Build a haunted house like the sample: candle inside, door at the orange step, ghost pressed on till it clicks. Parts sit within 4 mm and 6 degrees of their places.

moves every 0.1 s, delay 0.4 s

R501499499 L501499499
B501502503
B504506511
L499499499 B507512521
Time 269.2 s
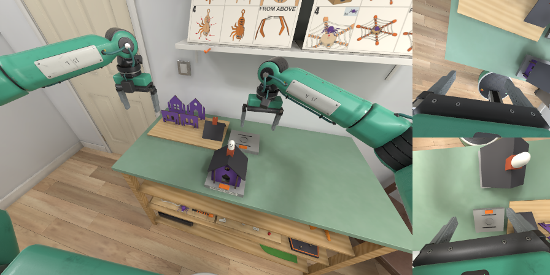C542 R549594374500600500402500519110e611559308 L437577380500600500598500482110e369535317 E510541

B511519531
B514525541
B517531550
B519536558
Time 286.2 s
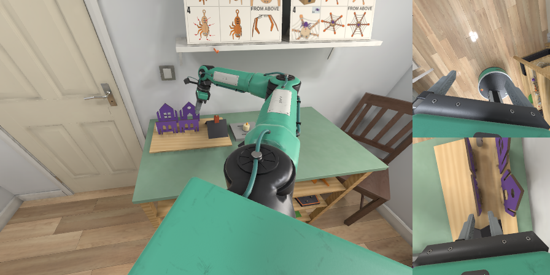C541 R479617443470595493487503599030e558559381 L336577214500600500544500590110e378535132 E436541

R460486520502501504500
R471485516
R482487510502501501500
R493491504
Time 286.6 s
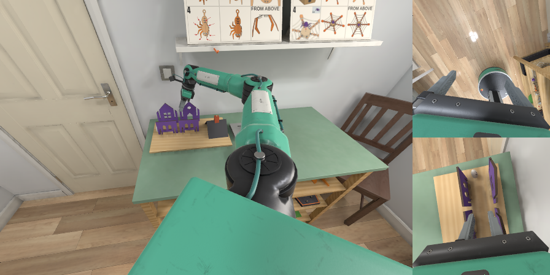C541 R456617451461592492488503599030e537562387 L336577214500600500544500590110e379535131 E436541

R499496500
hold
hold
R499504498
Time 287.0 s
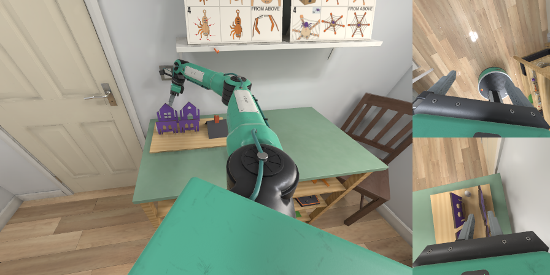C542 R444612458458591494488501599030e526562388 L337577214501600500544500590110e379535131 E436541

R496511497
R492518496
R490523496
R489524496
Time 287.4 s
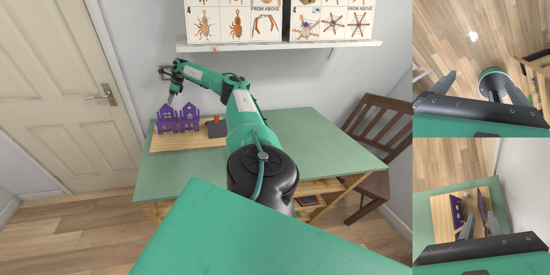C541 R444612458458591495489501599030e525562388 L336577214500600500544500590110e379535131 E436541

R490520497
R493514498
R496508498
R499503498
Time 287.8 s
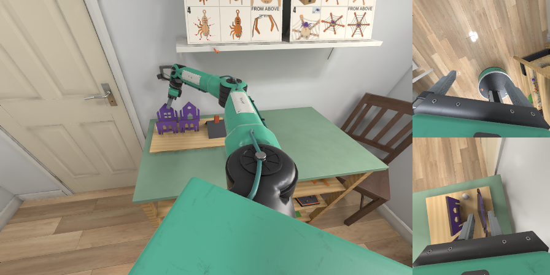C541 R440621457458591495489501599030e522566388 L336577214501600500544500590110e379535131 E436541

hold
hold
R501498499501500500470
hold
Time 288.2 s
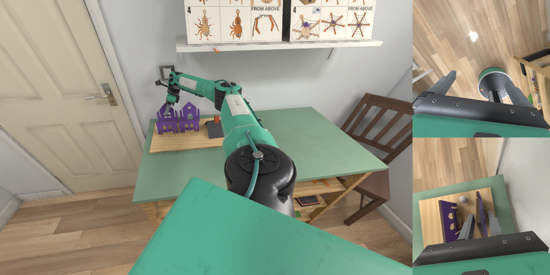C541 R437627457458591495489501599030e519568388 L336577214501600500544500590110e379535131 E436541

hold
hold
hold
hold
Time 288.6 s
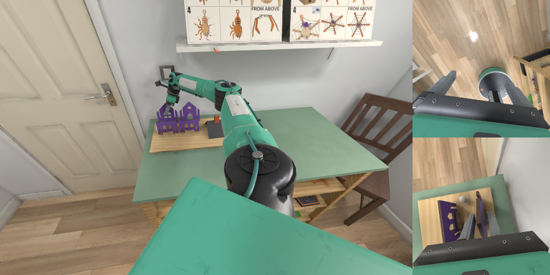C541 R437627457458591495489500599015e520568388 L336577214501600500544500590110e379535131 E436541

R500490499
R500482498
R502482494500500501500
R506485490499500502500
R517488485498501503500
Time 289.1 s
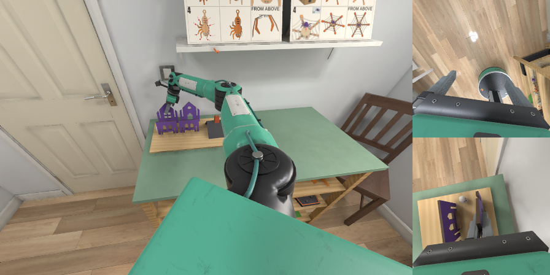C542 R437627457459591495489500599006e520568388 L336577214501600500544500590110e379535131 E436541

R529490481499501503500
R541491484501501503500
R549491490501500502500
R551491496502499501500
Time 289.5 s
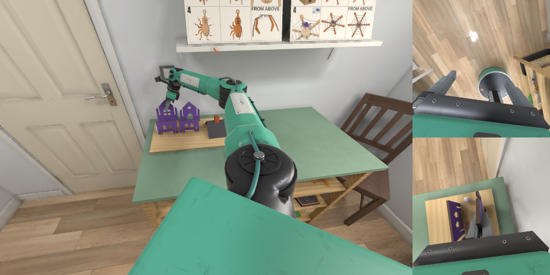C541 R440620453456590495489500599006e528565388 L337577214501600500544500590110e379535131 E436541

R552492499502499500500
R552491502502499499500
R552491503502499499500
R552492505502499499500
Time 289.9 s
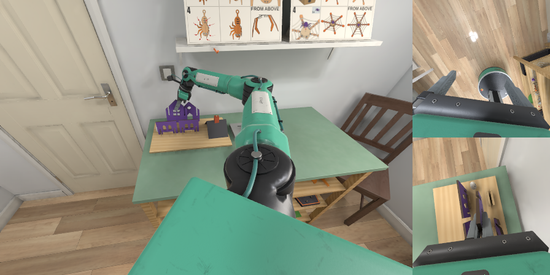C541 R460617449453588497490498599006e550561384 L336577214500600500544500590110e378535131 E436541

R552492506502499499500
R551492507502500499500e523495489
R551493507502500500500e521496488
R552494507502500500500e520497488
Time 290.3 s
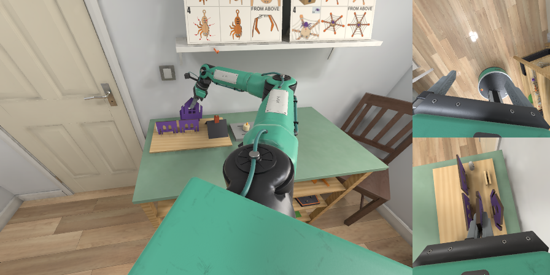C541 R480614450454589500489495599006e562558379 L336577214501600500544500590110e378535131 E436541

R552496506502500499500
R552497505
R552500503501500499500
R552503500
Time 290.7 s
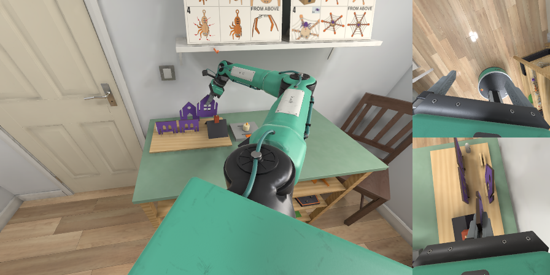C541 R503611454455589502488492599006e573555373 L336577214501600500544500590110e378535131 E436541

R551506498500500499500
R551510494e515501487
R549513490500500499500e516502486
R544515486e516502486
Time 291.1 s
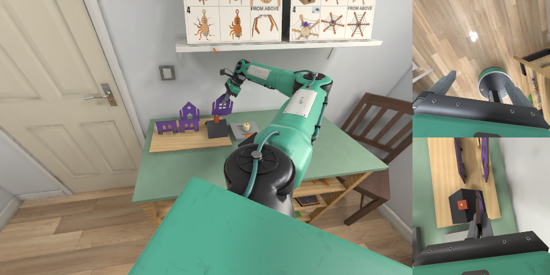C541 R528611456456590504488490599006e583552366 L336577214500600500544500590110e378535132 E436541

R538516484499499499500
R528513486
R517509490
R509505494
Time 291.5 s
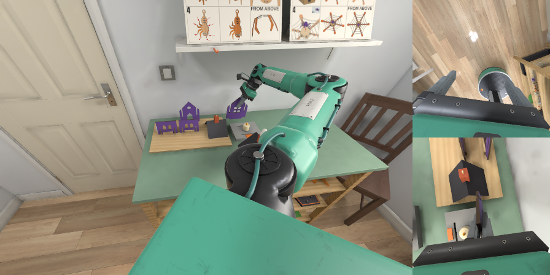C541 R547617453457590503488490599006e588552361 L336577214501600500544500590110e378535132 E436541

hold
hold
R500498499
R500499499
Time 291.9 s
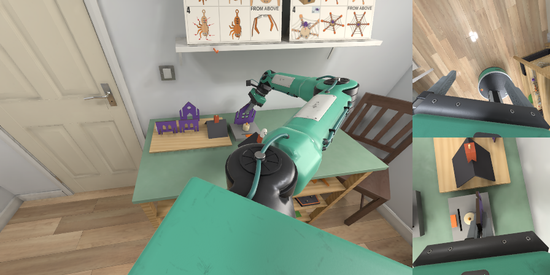C541 R558622448457590502487491599006e593553356 L336577214500600500544500590110e378535132 E436541

R501502499
R501506499
R500506499
R500503499
R501501497
R501501495
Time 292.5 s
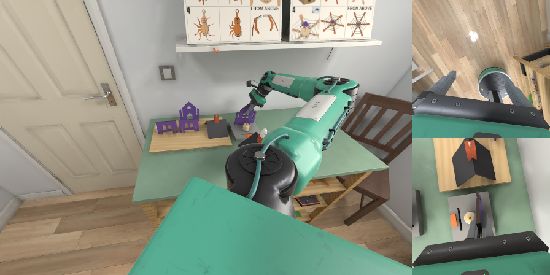C541 R558624448457590502487491599006e593553356 L336577214501600500544500590110e378535132 E436541

R501501494
R501502495
R500501498497500500500
R500501501496500499500
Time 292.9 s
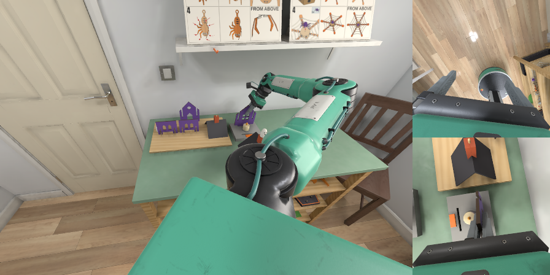C541 R558625448457590503487490599006e594553356 L336577214501600500544500590110e378535132 E436541

R499502503494500499500
R499502504494500499500
R500501503495500499500
R500500501
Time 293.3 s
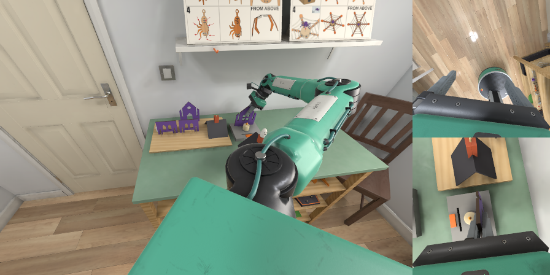C541 R558626447457590503487491599006e594553356 L336577214500600500544500590110e378535132 E436541

R500500500499501500500
hold
R501500499500500500500
hold
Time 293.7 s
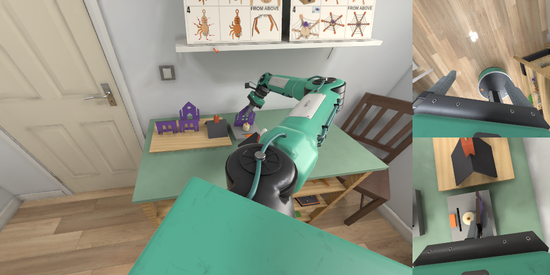C541 R558627449458591495487499599006e588554361 L336577214501600500544500590110e378535132 E436541

R500500499500500500510
R500500499500500500508
hold
hold
hold
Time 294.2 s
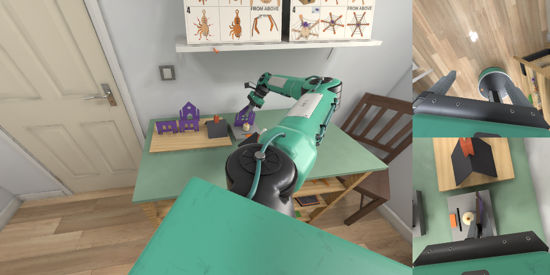C541 R558627449459591495488500599006e587554362 L336577214501600500544500590110e378535132 E436541

hold
R501498499
hold
hold
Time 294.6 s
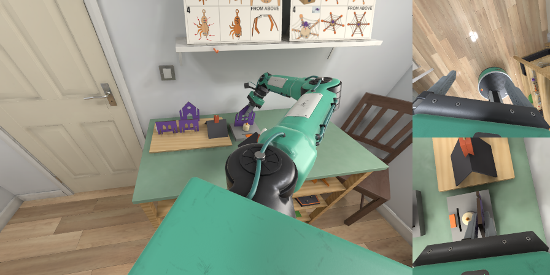C541 R558627449459591494487500599014e587554362 L336577214501600500544500590110e378535132 E436541

R504490499500500500516
R509481499
R513472500
R513468501
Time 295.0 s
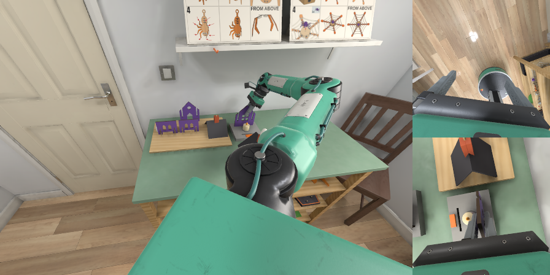C541 R558627449459591494488500599014e587554362 L336577214501600500544500590110e378535132 E436541

R506473500
R495480498
R478484498
R465487499500500501500e497500502
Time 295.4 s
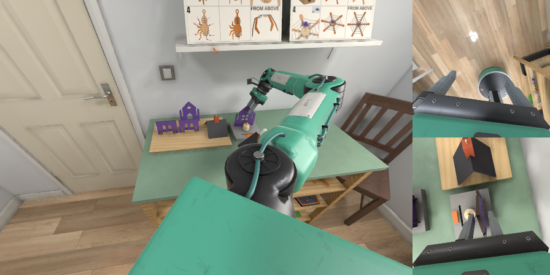C541 R562618450459591495488500599030e588552361 L336577214500600500544500590110e378535132 E436541

R454494501e492503507
R449501504e486504512
R446505505e481505517
R446505506e479506517
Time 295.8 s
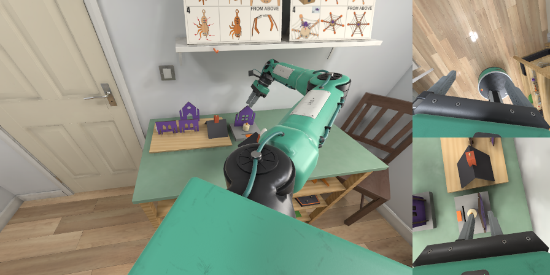C541 R558611450459591494488500599030e589550361 L336577214500600500544500590110e378535132 E436541

R448503506e478506516
R447502507e474507518
R448501507e472508518
R447500507
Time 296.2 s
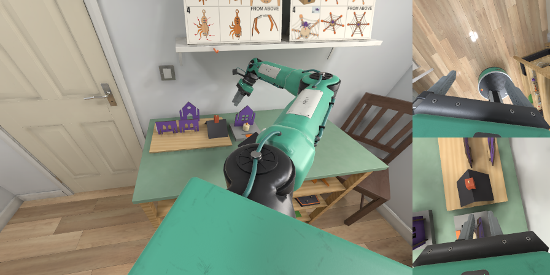C541 R537611452458591494487501599030e583552366 L336577214501600500544500590110e378535132 E436541

R448499508
R448498508501501500500
R449497507
R454496506
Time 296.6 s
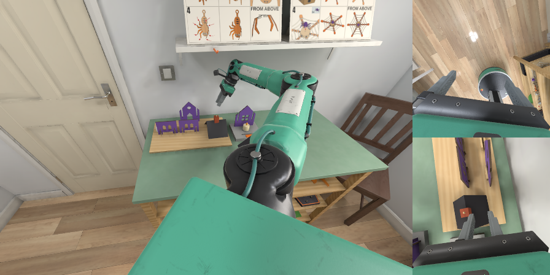C541 R510613456458590494487501599030e569556375 L336577214500600500544500590110e378535132 E436541

R466496504
R478496502
R490497500
hold
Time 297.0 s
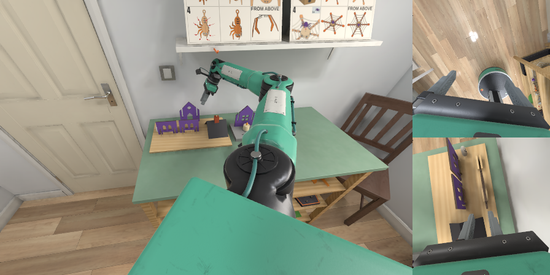C541 R490613460458591495488500599030e558559381 L336577214501600500544500590110e378535131 E436541

hold
hold
R498504499
R495511498
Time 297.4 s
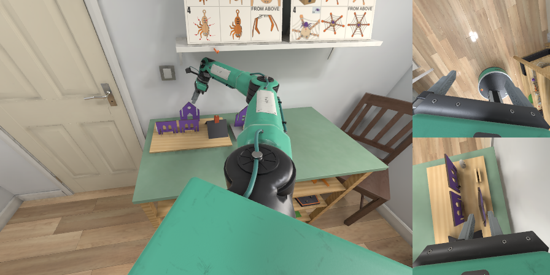C541 R479612462458591495488500599030e549561384 L336577214501600500544500590110e379535131 E436541

R491519497
R489523497
R489523497
R491520497
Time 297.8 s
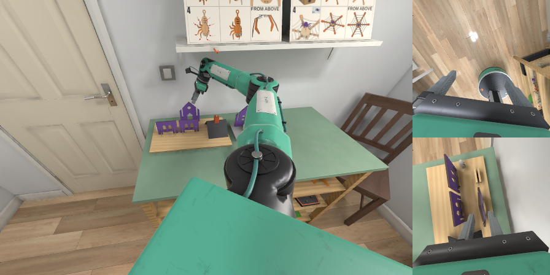C541 R478613462458591495488500599030e549562384 L336577214500600500544500590110e378535131 E436541

R493515497
R495508498
R498503498
hold
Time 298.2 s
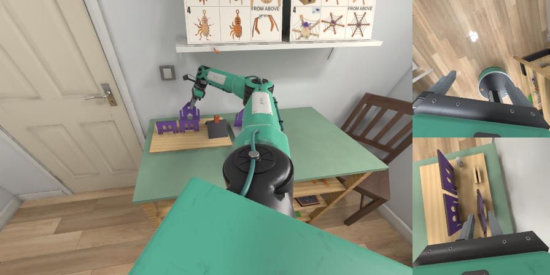C541 R474624461458591495488500599030e545564385 L336577214501600500544500590110e378535131 E436541

hold
R501498499500500500470
hold
hold
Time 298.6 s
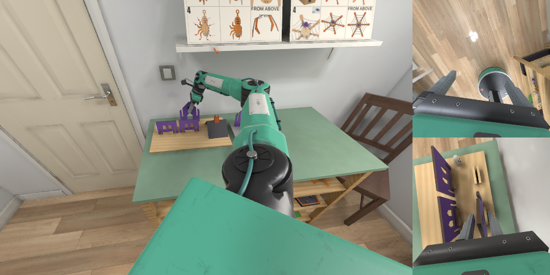C541 R472628461458591495488500599030e544565385 L336577214501600500544500590110e379535131 E436541

hold
hold
hold
R500489498
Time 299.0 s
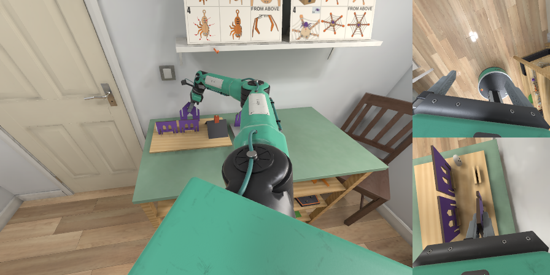C541 R472628461458591495488500599006e544565385 L336577214501600500544500590110e379535131 E436541

R501481498
R505477495501500501500
R510477491503500503500
R519474483504501506500
R526471475505502509500
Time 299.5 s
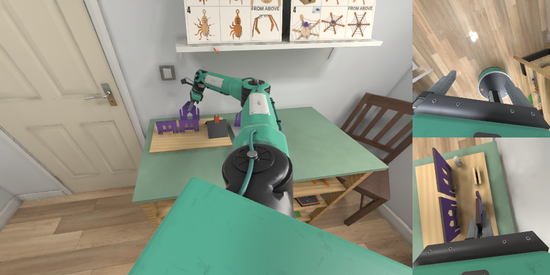C542 R472625461458591495488500599006e544565385 L336577214501600500544500590110e379535131 E436541

R530468469505502509500
R530468466504501508500e553484471
R530471465503501507500e548490469
R532475465502501505500
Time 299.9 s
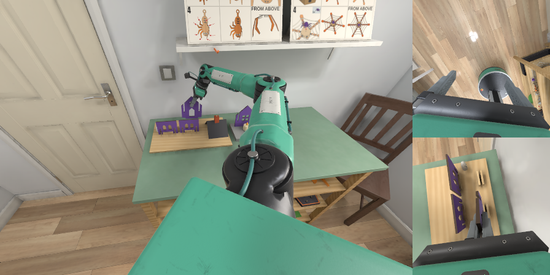C542 R479613454451587502490493599006e562558379 L336577213501600500544500590110e379535131 E436541

R538481465
R543489468499500501500
R547499473498500500500e531494467
R549507478498499498500e525497471
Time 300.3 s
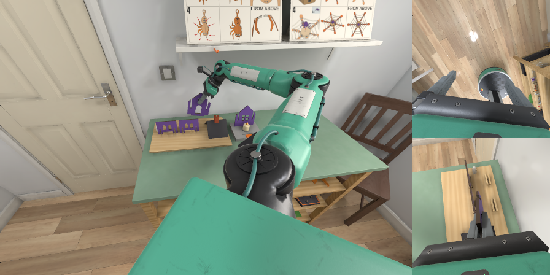C541 R490602442443582508493486599006e579553369 L336577214501600500544500590110e378535132 E436541

R552513483498499496500e521496473
R552517488498499495500e516498478
R551520493498498494500e512501483
R551521497499498494500
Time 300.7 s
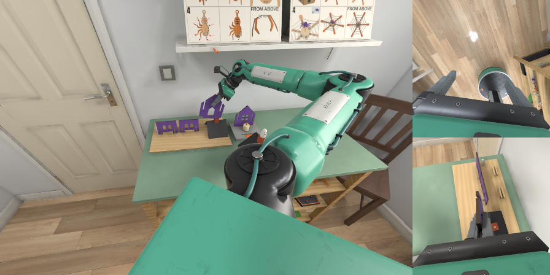C541 R509600429443582507494487599006e596548353 L336577214501600500544500590110e378535132 E436541

R551523500500499495500
R550523502500499495500
R547522503500498495500
R543521504501498495500
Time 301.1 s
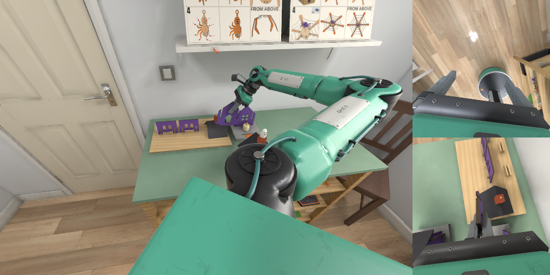C541 R532608425449586504491490599006e604548343 L336577214501600500544500590110e378535132 E436541

R532516503501499496500
R522510502
R511504500
R503500499
